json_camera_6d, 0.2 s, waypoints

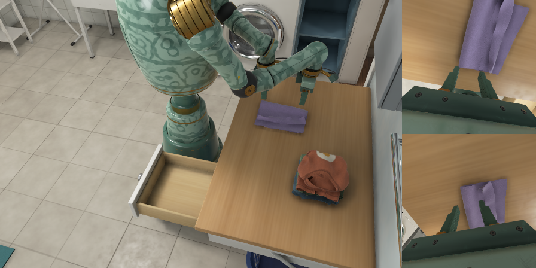R 404 -143 1334, 1 67 74, -30 71 -64, 45. L 260 -170 1370, 11 69 71, -30 71 -64, 44. Base. Camera 1790, -6 -68 -73
{"right": {"position": [0.404, -0.143, 1.334], "rotation": [0.955, 0.214, -0.204, -0.296, 0.711, -0.638], "gripper": 0.045}, "left": {"position": [0.260, -0.170, 1.370], "rotation": [0.948, 0.138, -0.286, -0.297, 0.707, -0.642], "gripper": 0.044}, "base": [0.000, 0.000, 0.000]}

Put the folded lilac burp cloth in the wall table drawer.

{"right": {"position": [0.403, -0.143, 1.334], "rotation": [0.955, 0.213, -0.205, -0.296, 0.712, -0.637], "gripper": 0.045}, "left": {"position": [0.259, -0.170, 1.369], "rotation": [0.948, 0.138, -0.287, -0.297, 0.707, -0.642], "gripper": 0.044}, "base": [0.006, -0.001, 0.011]}
